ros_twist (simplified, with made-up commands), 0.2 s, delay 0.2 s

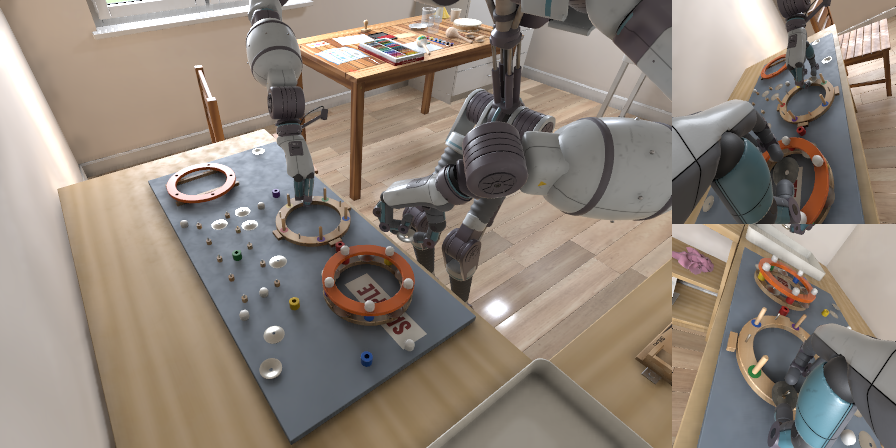R 569 -86 789, 1 2 -100, 42 91 2, 16, tips 24 33 133, 26 83 135, 8 54 84. L 558 279 910, 1 -2 -100, -43 90 -2, 16, tips 24 -32 134, 26 -82 135, 8 -54 85. Base. Camera 989 676 1428, -43 -63 -64, -82 57 -1

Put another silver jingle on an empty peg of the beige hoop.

right_twist: {linear: {x: 0.000, y: 0.000, z: 0.000}, angular: {x: 0.00, y: 0.00, z: 0.00}}
right_gripper: {position: 0.001}
right_thumb: {thumb_x: 0.000, thumb_y: 0.000, thumb_z: 0.000}
right_index: {index_x: 0.000, index_y: 0.000, index_z: 0.000}
right_middle: {middle_x: 0.000, middle_y: 0.000, middle_z: 0.000}
left_twist: {linear: {x: 0.021, y: -0.072, z: 0.018}, angular: {x: 0.00, y: -0.01, z: -0.11}}
left_gripper: {position: 0.001}
left_thumb: {thumb_x: 0.000, thumb_y: 0.000, thumb_z: 0.000}
left_index: {index_x: 0.000, index_y: 0.000, index_z: 0.000}
left_middle: {middle_x: 0.000, middle_y: 0.000, middle_z: 0.000}
cmd_vel: {linear: {x: 0.000, y: 0.000}, angular: {z: 0.00}}
